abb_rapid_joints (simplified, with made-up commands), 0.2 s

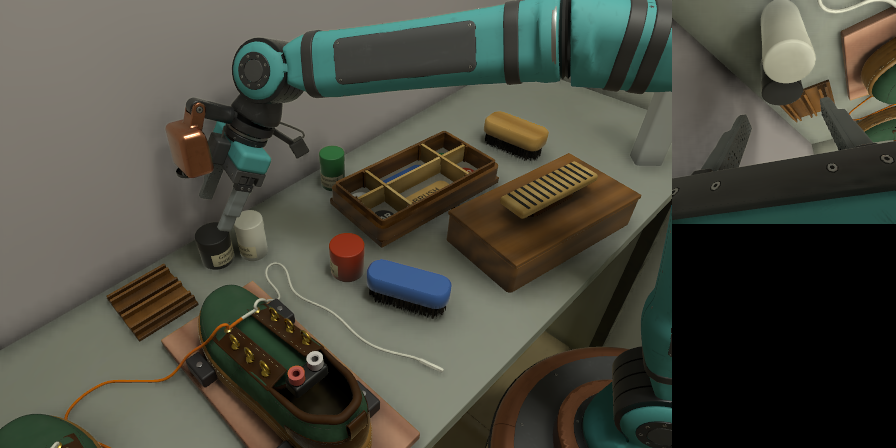R joints -22 5 98 27 58 -58, 701 355 104, 18 49 -85, -94 34 0, 78. Camera 128 693 629, 51 -54 -67, -75 -66 -4
MoveAbsJ [-22.3,5.3,97.5,27.2,57.6,-58.5], v10, fine, tool0;
g_MoveTo 78.1;

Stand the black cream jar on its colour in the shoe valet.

MoveAbsJ [-22.5,5.9,99.0,28.5,55.7,-59.6], v80, fine, tool0;
